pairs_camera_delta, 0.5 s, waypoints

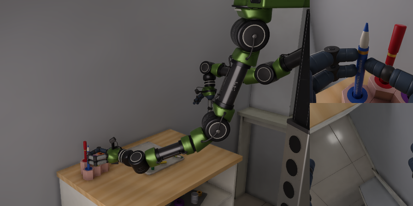R 267 35 1960, -23 83 50, -38 -55 74, 126, tips 0 -75 146, 12 73 147, -12 73 147. L -290 225 1493, -100 2 -3, -4 -32 95, 7, tips 0 12 129, 12 -12 131, -12 -12 130. Base. Camera 781, 1 -95 -31

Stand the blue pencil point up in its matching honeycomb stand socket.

R: position x=+0 y=+0 z=+0 thumb thumb_x=+0 thumb_y=+0 thumb_z=+0 index index_x=+0 index_y=+0 index_z=+0 middle middle_x=+0 middle_y=+0 middle_z=+0 | L: position x=-1 y=+25 z=+8 rotation rx=+0.0 ry=+0.0 rz=-0.1 grip=-7 thumb thumb_x=+0 thumb_y=-3 thumb_z=-1 index index_x=+0 index_y=+1 index_z=-1 middle middle_x=+0 middle_y=+1 middle_z=-1 | base forward=+0 left=+0 turn_left=+0.0
